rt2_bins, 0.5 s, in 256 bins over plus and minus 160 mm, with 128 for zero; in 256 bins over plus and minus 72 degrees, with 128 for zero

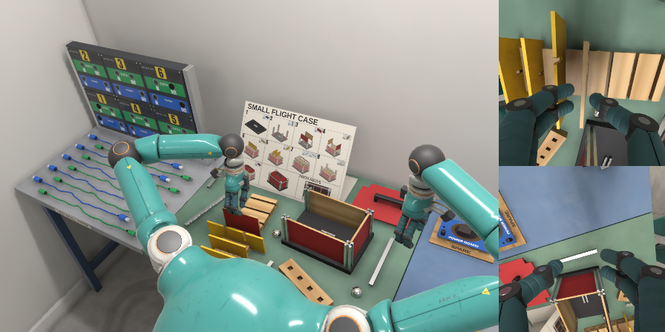R 427 -251 248, 0 0 -100, -97 26 0, 45, tips 0 -32 145, 12 30 147, -12 30 147. L 401 264 133, -8 -1 -100, 99 7 -8, 18, tips 0 18 146, 12 -17 146, -12 -17 147. Base. Camera -337 -371 1124, 60 47 -65, 52 -84 -12

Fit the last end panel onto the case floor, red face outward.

0 128 128 128 128 128 128 165 128 128 128 128 128 128 128 128 128 128 129 123 128 128 128 219 128 128 128 128 128 128 128 128 128 128 128 128
